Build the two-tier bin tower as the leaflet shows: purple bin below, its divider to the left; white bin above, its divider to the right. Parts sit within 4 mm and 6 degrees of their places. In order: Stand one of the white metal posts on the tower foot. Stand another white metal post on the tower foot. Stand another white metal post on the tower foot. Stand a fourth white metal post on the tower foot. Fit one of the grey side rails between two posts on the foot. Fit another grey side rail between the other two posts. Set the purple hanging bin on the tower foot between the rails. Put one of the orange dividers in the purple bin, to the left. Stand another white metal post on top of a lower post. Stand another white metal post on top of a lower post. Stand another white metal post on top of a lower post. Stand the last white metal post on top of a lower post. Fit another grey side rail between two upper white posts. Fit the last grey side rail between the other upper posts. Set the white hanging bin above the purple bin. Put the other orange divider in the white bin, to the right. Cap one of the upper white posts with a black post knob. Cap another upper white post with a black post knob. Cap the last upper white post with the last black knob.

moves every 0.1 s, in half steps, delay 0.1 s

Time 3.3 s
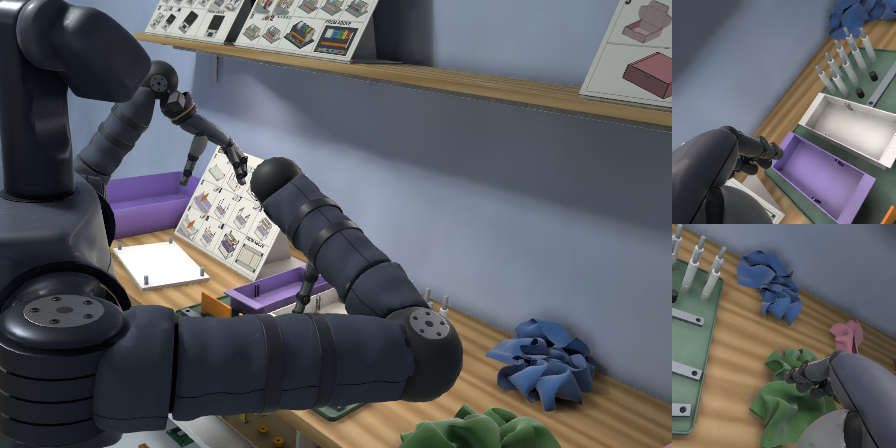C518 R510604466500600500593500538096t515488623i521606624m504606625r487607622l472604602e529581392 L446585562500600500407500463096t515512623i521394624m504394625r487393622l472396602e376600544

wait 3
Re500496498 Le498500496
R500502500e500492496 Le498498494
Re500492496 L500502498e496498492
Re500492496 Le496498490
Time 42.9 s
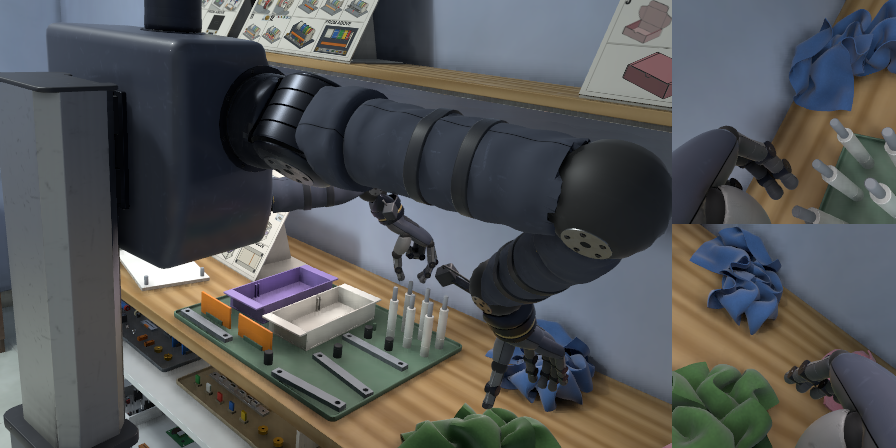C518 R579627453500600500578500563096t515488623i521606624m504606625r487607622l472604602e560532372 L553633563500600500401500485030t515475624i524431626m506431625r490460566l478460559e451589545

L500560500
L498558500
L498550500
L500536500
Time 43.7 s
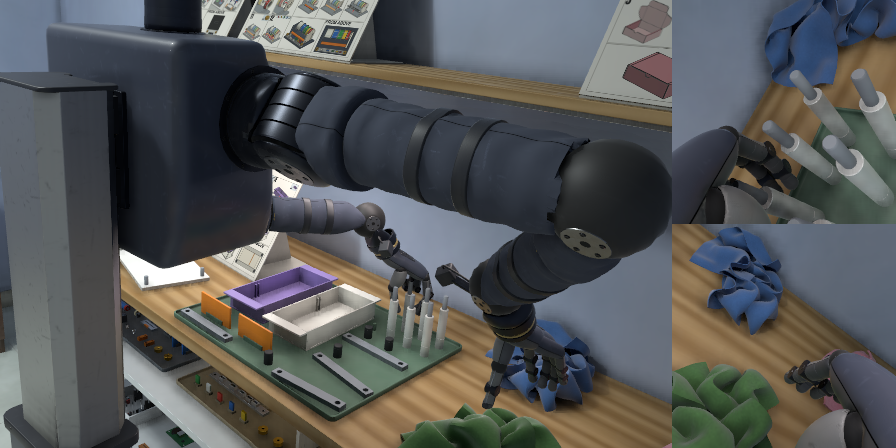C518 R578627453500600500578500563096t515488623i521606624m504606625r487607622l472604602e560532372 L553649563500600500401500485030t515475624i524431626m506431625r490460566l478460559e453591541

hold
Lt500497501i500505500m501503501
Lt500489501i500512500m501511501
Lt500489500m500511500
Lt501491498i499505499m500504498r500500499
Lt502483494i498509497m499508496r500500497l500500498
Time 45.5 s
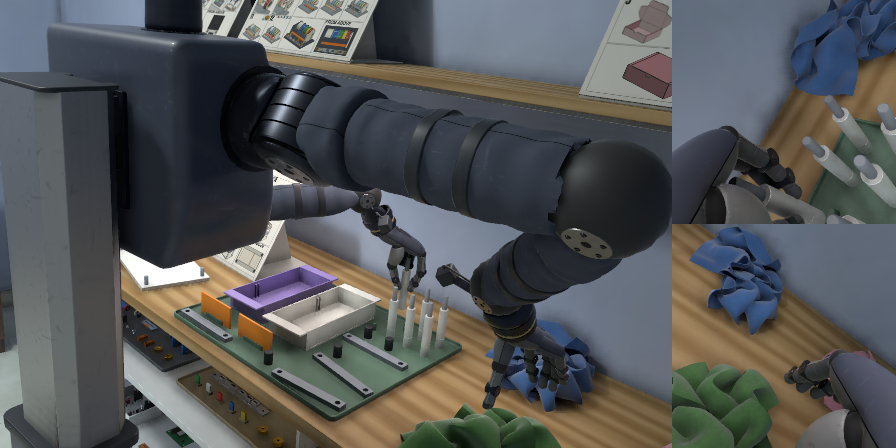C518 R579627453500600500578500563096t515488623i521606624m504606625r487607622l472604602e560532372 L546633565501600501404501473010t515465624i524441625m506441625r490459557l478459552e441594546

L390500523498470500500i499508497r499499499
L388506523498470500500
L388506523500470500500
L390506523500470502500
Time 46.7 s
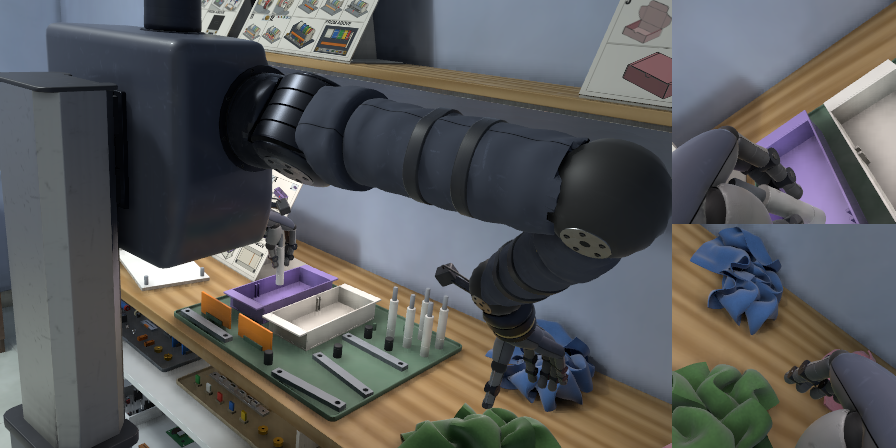C518 R578627453500600500578500563096t515488623i521606624m504606625r487607622l472604602e560532372 L475634580502600503443504418010t514466624i524442625m506441625r490458556l478458551e380599537

L390504523502470500500
L390504523502470500500
L392504523500470500500t502487496
L392506523500470502500
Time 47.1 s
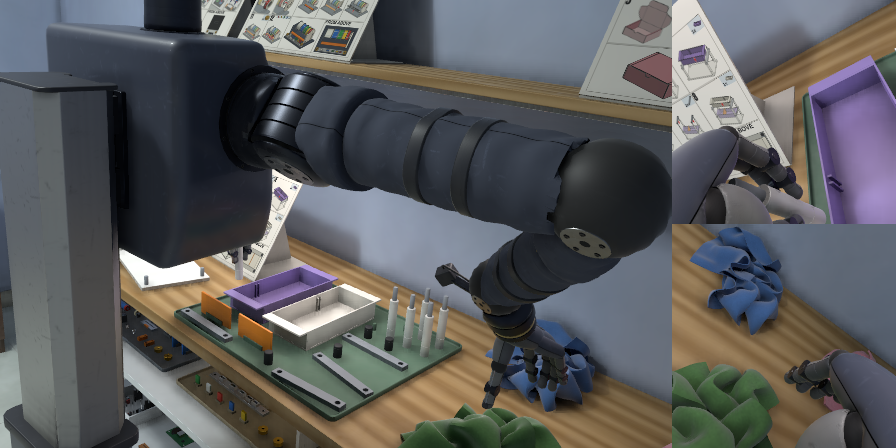C518 R578627453500600500578500563096t515488623i521606624m504606625r487607622l472604602e560532372 L451634585502600504463505407010t515466624i524442625m506441625r490457556l478458551e363592529

L392506521502470502500
L392504521502470500500e446462465
L392504523500470500500
L392504523500470502500
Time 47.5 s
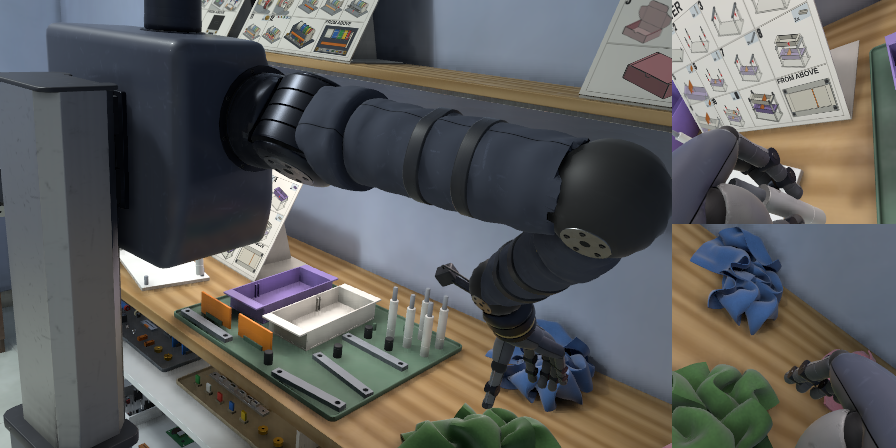C518 R578627453500600500578500563096t515488623i521606624m504606625r487607622l472604602e560532372 L427635590502600505485505401010t515466624i524442625m506441625r490457556l478458551e351584521

L392504523502470502500
L398506521502472502500
L420516517502478502500
L448522511500484500500
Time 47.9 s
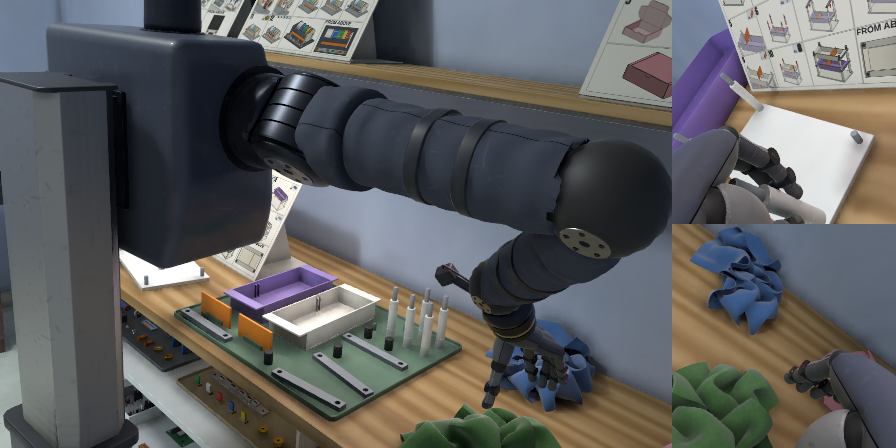C518 R578627453500600500578500563096t515488623i521606624m504606625r487607622l472604602e560532372 L405637595500600506506506400010t515466624i524442625m506441625r490457556l478458551e346581512

L476516504500490500500e500502492
L494506502
L500502500500500502500
hold
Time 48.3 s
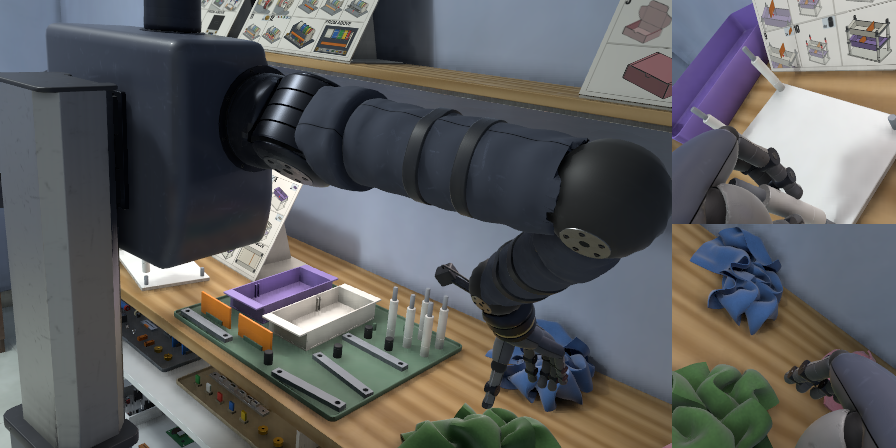C518 R578627453500600500578500563096t515488623i521606624m504606625r487607622l472604602e560532372 L400640596500600506512506401010t515466624i524442625m506441625r490457556l478458551e346581511

hold
L502502500498500502500
L502506502
L502506502496500502500
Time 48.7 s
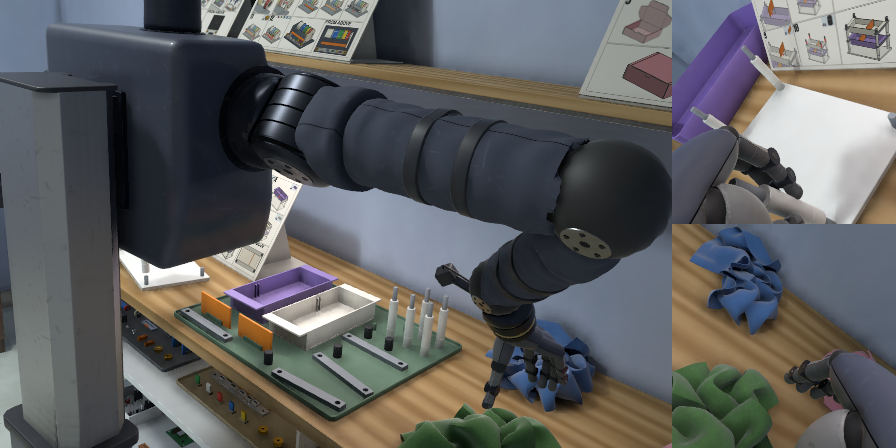C518 R578627453500600500578500563096t515488623i521606624m504606625r487607622l472604602e560532372 L400640596498600505512505401010t515466624i524442625m506441625r490457556l478458551e346582512

L502508500496500502500
L502510500498500502500
L500510500t503487496i498508497
L500510500
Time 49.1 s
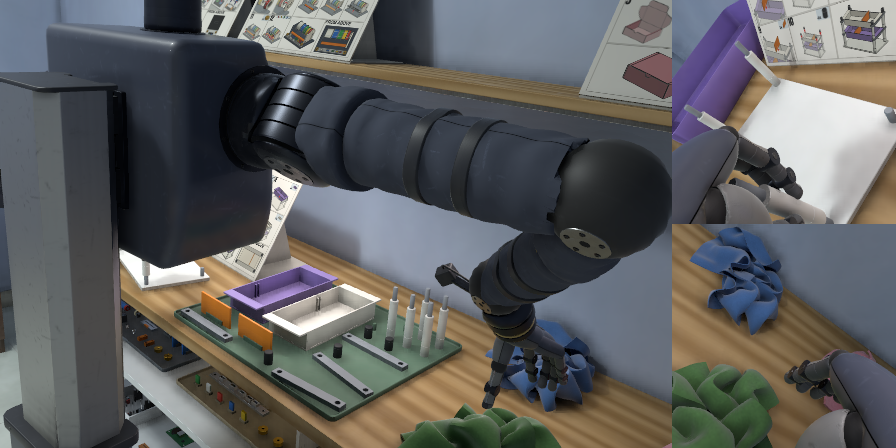C518 R578627453500600500578500563096t515488623i521606624m504606625r487607622l472604602e560532372 L400642596497600503512503401010t515466624i524442625m506441625r490457556l478458551e347582513

L500510500
L500512500
L500512500
L500512500
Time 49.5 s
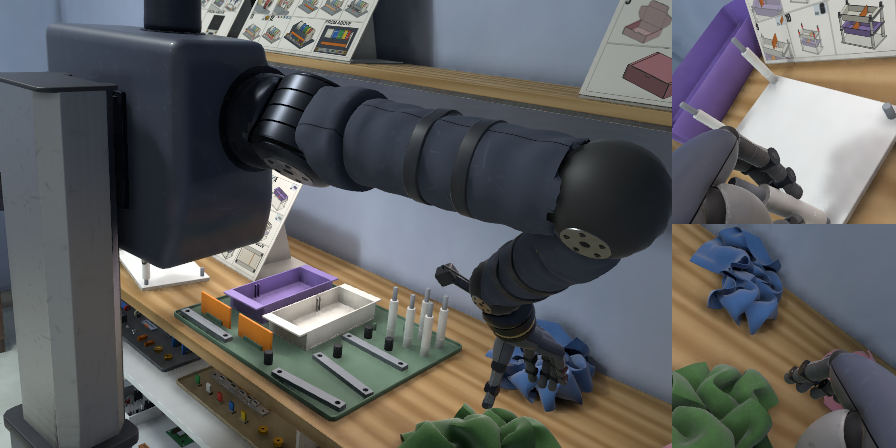C518 R578627453500600500578500563096t515488623i521606624m504606625r487607622l472604602e560532372 L400645596497600503512503401010t515466624i524442625m506441625r490457556l478458551e348583513

L500510500
L500510500
L500510500
L500512500
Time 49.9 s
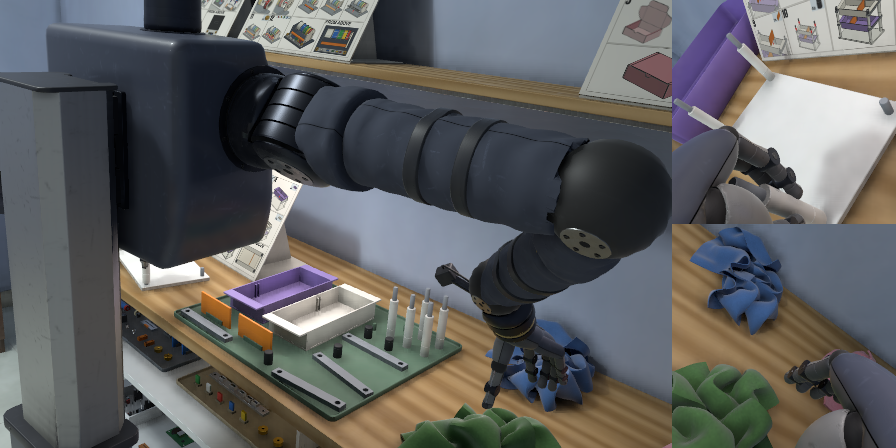C518 R578627453500600500578500563096t515488623i521606624m504606625r487607622l472604602e560532372 L400647596497600503512503401010t515466624i524442625m506441625r490457556l478458551e349584513

L500508500
L500504500
hold
hold
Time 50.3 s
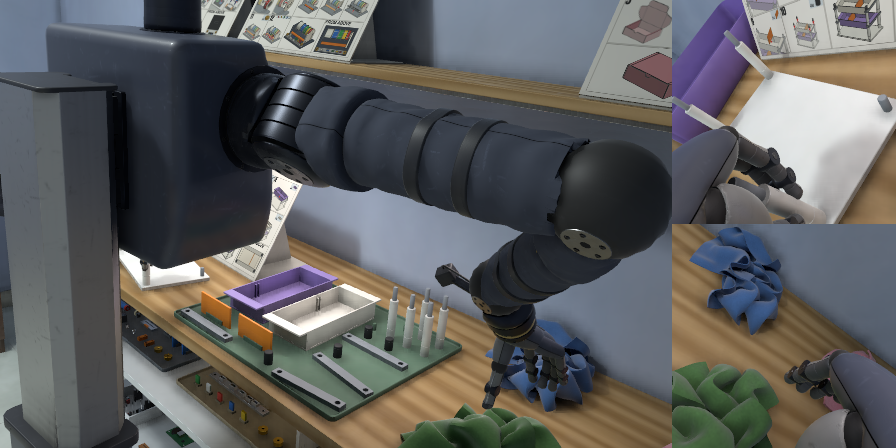C518 R578627453500600500578500563096t515488623i521606624m504606625r487607622l472604602e560532372 L400648596497600503512504401010t515466624i524442625m506441625r490457556l478458551e349585512

L500500502
hold
hold
hold
L500500500
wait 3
Lt502487496m500504498
L500502500t501494498i499503499m500502499
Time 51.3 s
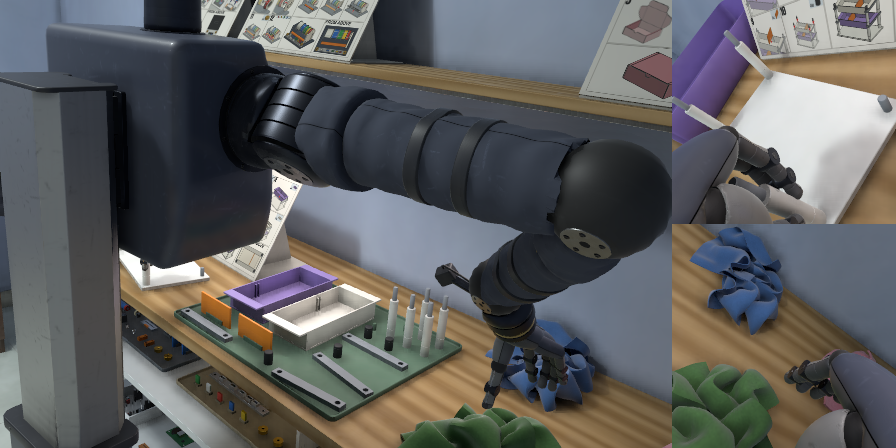C518 R578627453500600500578500563096t515488623i521606624m504606625r487607622l472604602e560532372 L400648596497600503512504401010t515466624i524442625m506441625r490457556l478458551e349585512

L500504500t500501500i500499500m500499500
Lt500502500i500498500m500498500
Lt500503500i500497500m500497500
Lt500504500i500496500m500496500
Lt500508500i500492500m500492500r500502502l500501501
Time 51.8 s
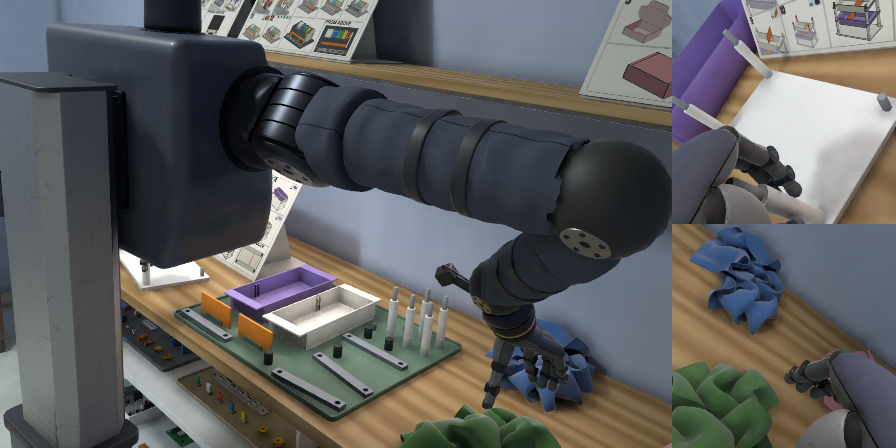C518 R578627453500600500578500563096t515488623i521606624m504606625r487607622l472604602e560532372 L400648596497600503512503401017t515469624i524438625m506437625r490457556l478458551e349585512

Lt500506500r500501504l501502505
Lt500504500l501503505
Li499498500r500501506l501502505
Ll500500503
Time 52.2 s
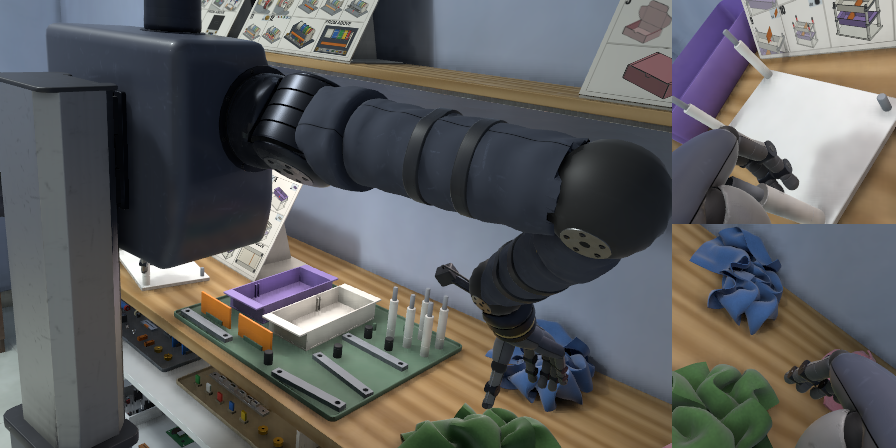C518 R578627453500600500578500563096t515488623i521606624m504606625r487607622l472604602e560532372 L400648596497600503512504401029t515475624i524431625m507431625r490459561l479461556e349585512

Lr500501505l500500503
L500498500r500500502
L500476500r500500502
L500446500l501500501
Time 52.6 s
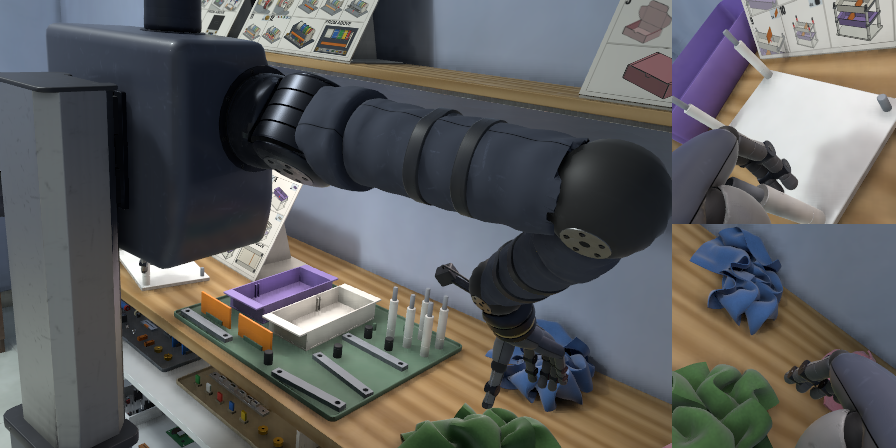C518 R578627453500600500578500563096t515488623i521606624m504606625r487607622l472604602e560532372 L400646596497600503512504401030t515475624i523431625m507431625r490460565l478461559e349584512

L500420498
L502402498498504500500e474460518
L530414492498510500500e482466530
L566446481498518500500e500484540
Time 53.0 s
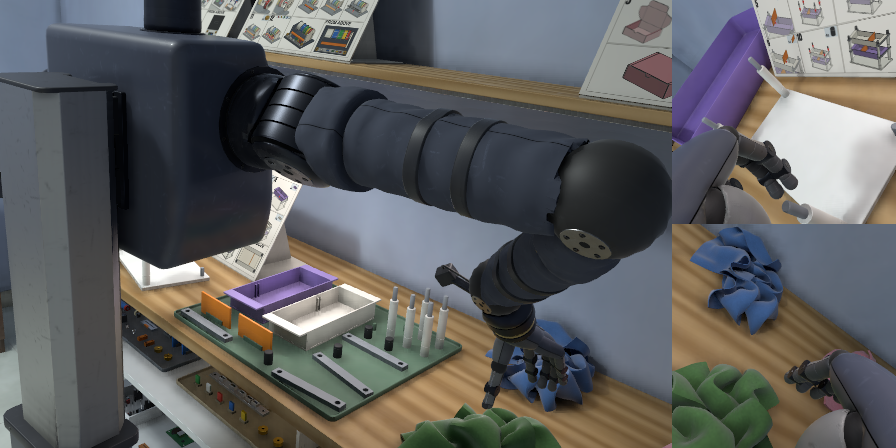C518 R578627453500600500578500563096t515488623i521606624m504606625r487607622l472604602e560532372 L403628595498600503509503400030t515476624i523431625m506431625r490460566l479461559e344577516

L592474473500522500500e516502546
L604490471500524500500
L608498471498524500500
L606498471498522500500
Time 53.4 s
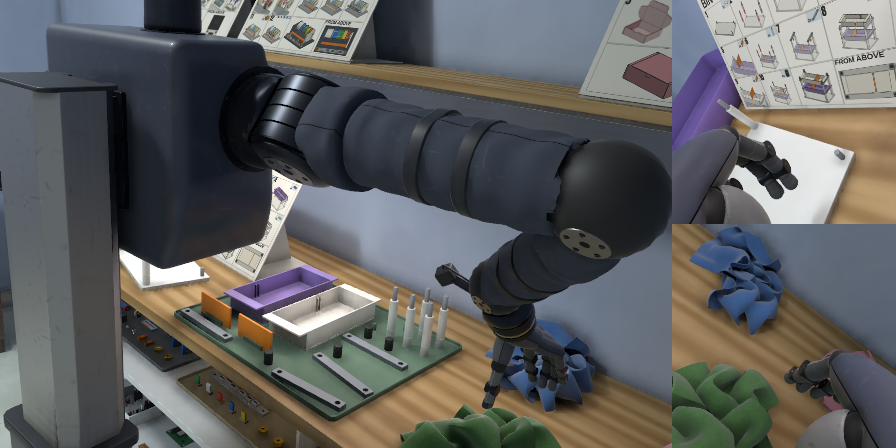C518 R579627453500600500578500563096t515488623i521606624m504606625r487607622l472604602e560532372 L424624589497600503491503400030t515476624i523431625m506431625r490460566l479461559e350580527

L606498469498522498500
L606498467498524498500
L608500467500524498500
L608498469500524498500
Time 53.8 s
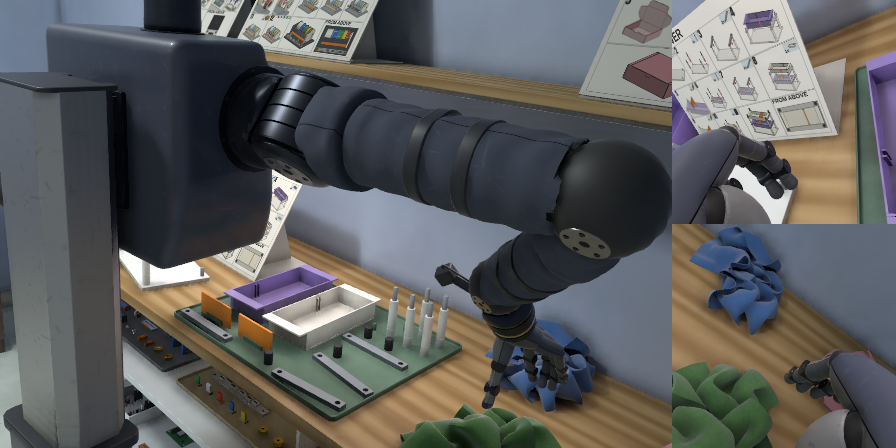C518 R578627453500600500578500563096t515488623i521606624m504606625r487607622l472604602e560532372 L447624582498600503475502403030t515476624i523431625m507431625r490460566l479461559e365590535

L608498469498524498500
L606498471498524498500
L606500471498522498500
L606500469500522498500
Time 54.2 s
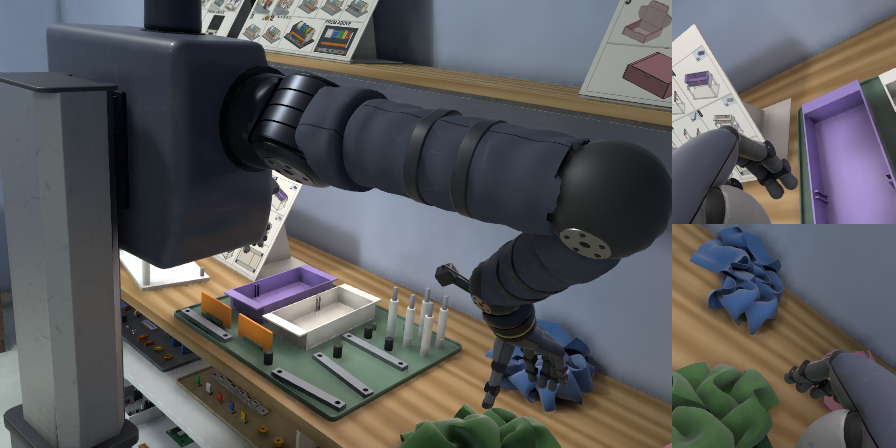C518 R578627453500600500578500563096t515488623i521606624m504606625r487607622l472604602e560532372 L471624575499600502458501409030t515476624i523431625m506431625r490460566l479461559e384599539

L606498467500524500500e588518517
L606498469498524500500
L606498469498522498500
L606498469498522498500
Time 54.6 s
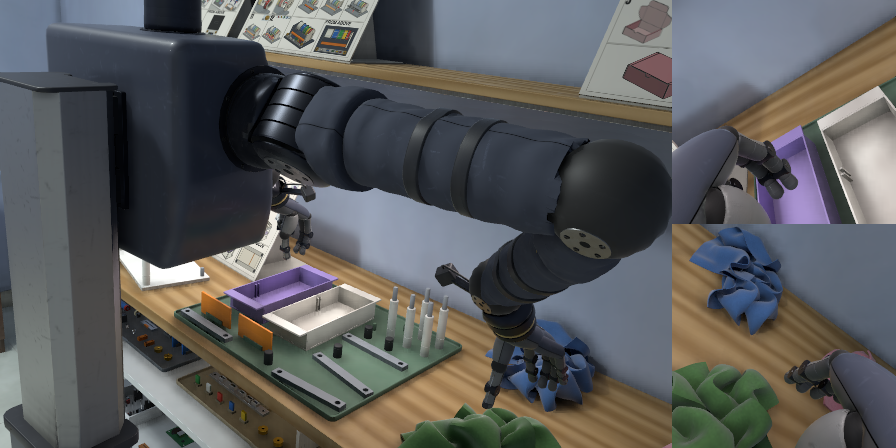C518 R579627453500600500578500563096t515488623i521606624m504606625r487607622l472604602e560532372 L494624568499600501443501418030t515476624i523431625m507431625r490460566l479461560e404603542

L606498469500524498500
L606498469500524498500
L606498469500522498500
L604498469498522500500
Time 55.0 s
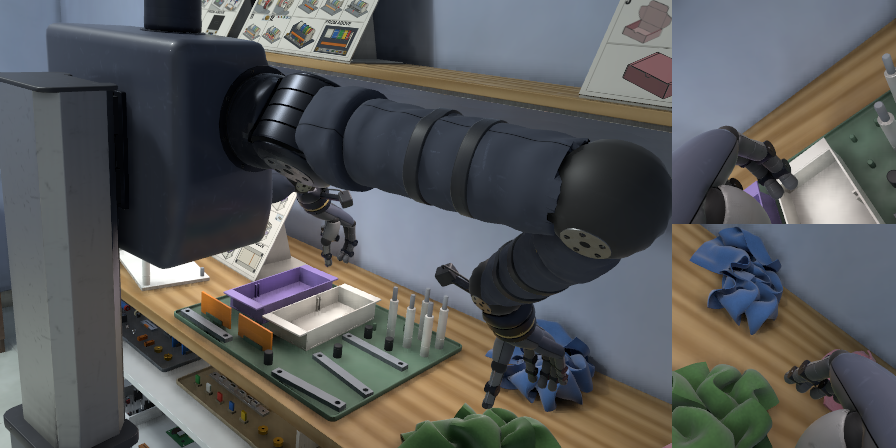C518 R578627453500600500578500563096t515488623i521606624m504606625r487607622l472604602e560532372 L517623562500600501429500429030t515476624i523431625m506431625r490460566l479461560e424602542

L606498469498524500500e584478501
L606498469500524498500
L588508475500520498500
L564524481498514498500
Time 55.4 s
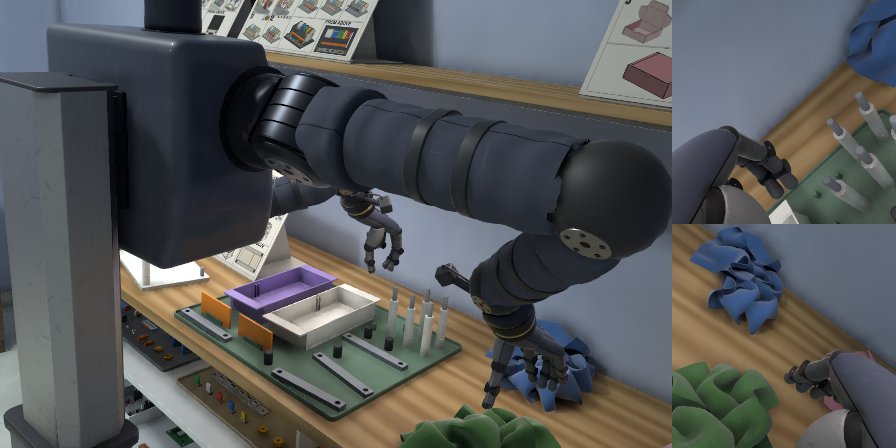C518 R579627453500600500578500563096t515488623i521606624m504606625r487607622l472604602e560532372 L539624555499600500418500442030t515476624i523431625m506431625r490460566l479461560e442597541

L536524490500508498500
hold
hold
hold
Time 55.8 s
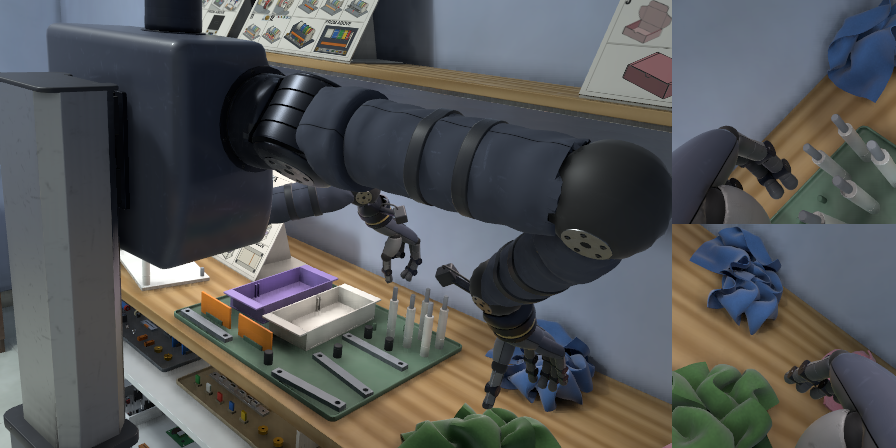C518 R578627453500600500578500563096t515488623i521606624m504606625r487607622l472604602e560532372 L544627554500600501416500445030t515476624i523431625m506431625r490460566l479461560e445596540

hold
L500522500
L498546500
L498558500
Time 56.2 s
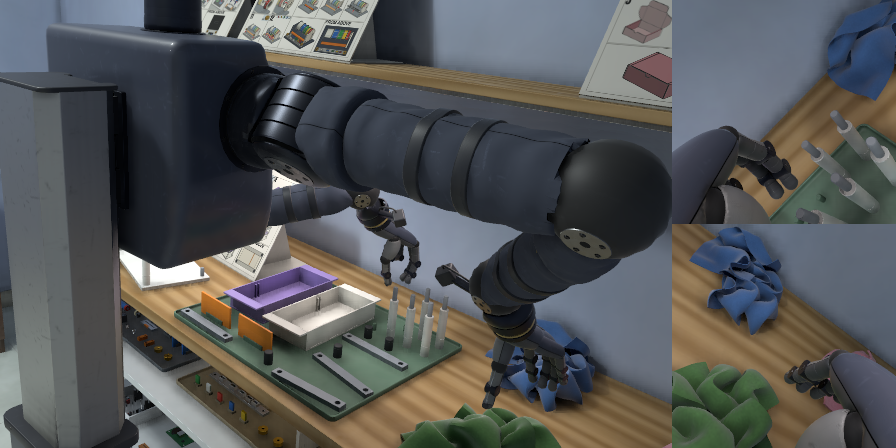C518 R579627453500600500578500563096t515488623i521606624m504606625r487607622l472604602e560532372 L544631554500600500416500445030t515476624i523431625m506431625r490460566l479461560e444597539

L498560500
L498560500
L498558500
L500548500
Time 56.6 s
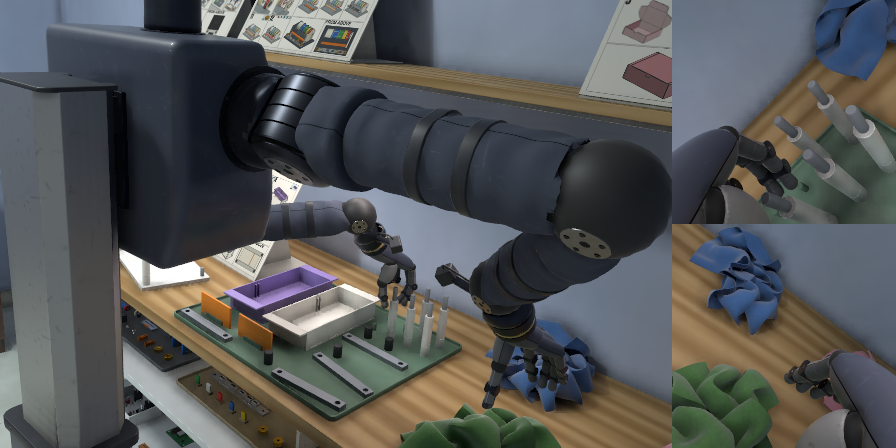C518 R579627453500600500578500563096t515488623i521606624m504606625r487607622l472604602e560532372 L544645554500600500416500445030t515476624i523431625m506431625r490460566l479461560e443600536

L500534500
L498518500
L498506500
L500500500
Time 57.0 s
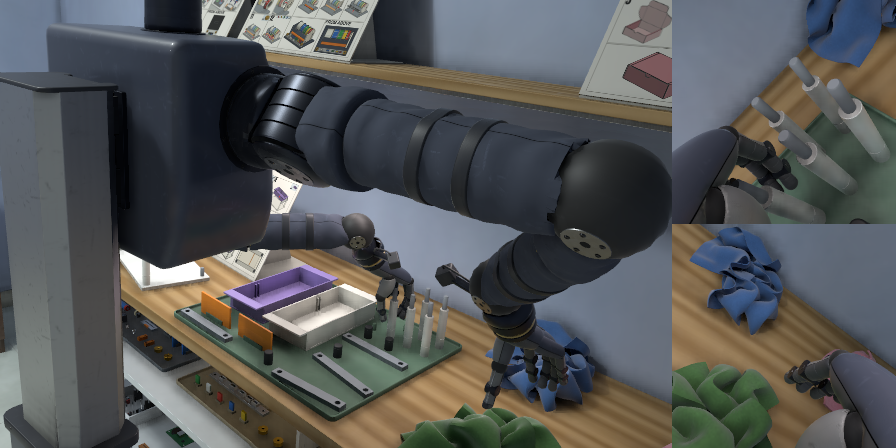C518 R578627453500600500578500563096t515488623i521606624m504606625r487607622l472604602e560532372 L544649554500600500416500445030t515476624i523431625m507431625r490460566l479461560e442600535

hold
Lt500496500i500503500m500504500
Lt500488500i500511500m500511500
Lt500489500i500511500m500511500
Lt501493498i500503499m500503499r500500499
Lt502484494i499507497m499506497r500500497l500500498
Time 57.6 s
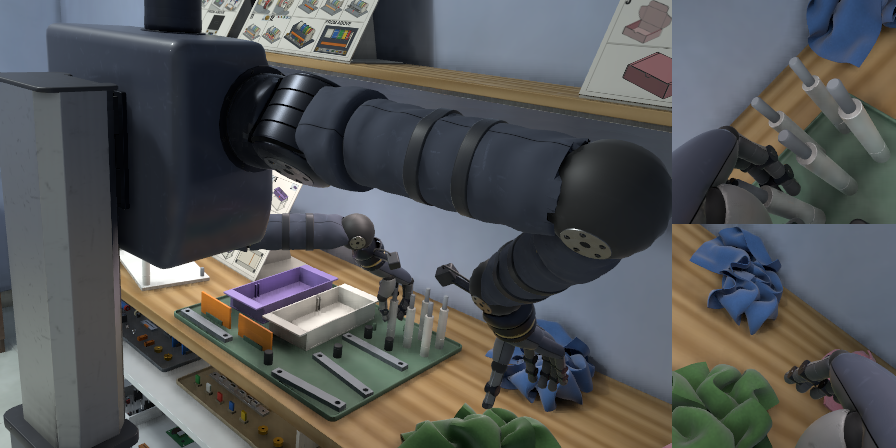C518 R579627453500600500578500563096t515488623i521606624m504606625r487607622l472604602e560532372 L544649554500600500416500445013t515467625i524440626m507440625r490460566l479461560e443600535

Lt503474489i498511495m499511494
Lt503475489i498514495m499513494r500500497l501500497
Lt503476490i497515495r500500497
Ll501499498
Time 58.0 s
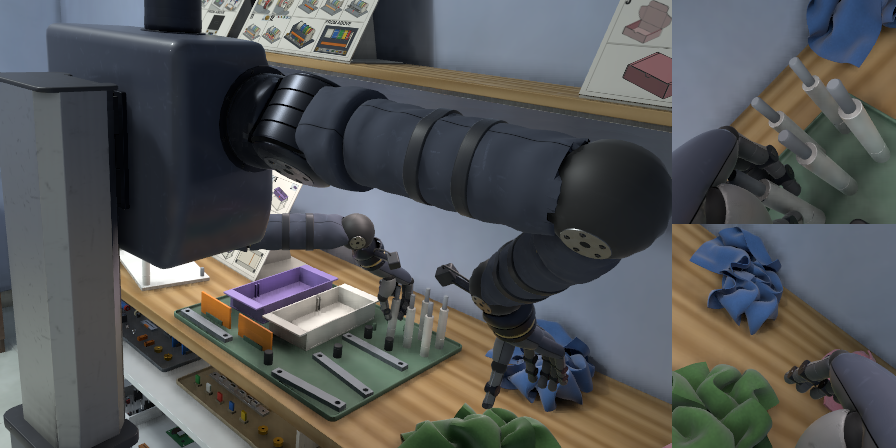C518 R579627453500600500578500563096t515488623i521606624m504606625r487607622l472604602e560532372 L544649554500600500416500445009t516463623i524439625m506440624r490460563l479461557e443600535

Lt502476490r500500497l500500498
L500494500t502477490l500500498
L500470500t502478491i498514495m500511495r500499497l500500498
L496442502t502480492m500510496r500499497l500499498e498490520
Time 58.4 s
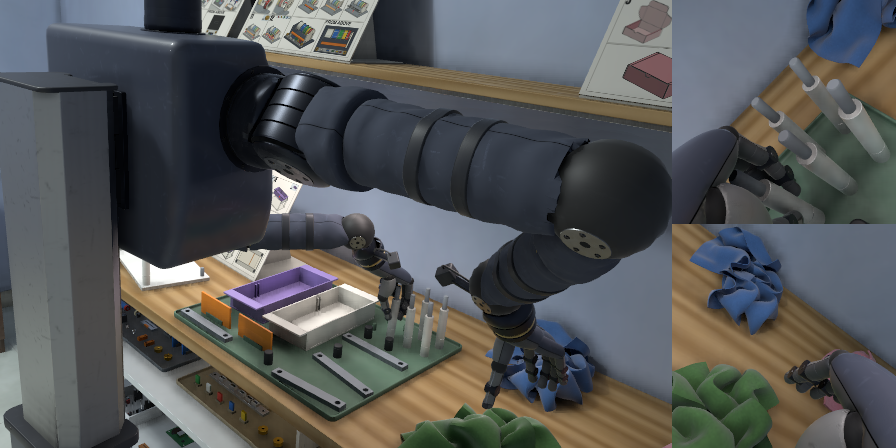C518 R579627453500600500578500563096t515488623i521606624m504606625r487607622l472604602e560532372 L544648554500600500416500445009t515463623i523439625m505441624r490460560l479460554e443600535

L482420508500492500500
L464416518500484500500t501481492i498512495r500499498l500499498
L438442533500482500500t501482493m500509496
L414476547500482500500i497511496r500499499
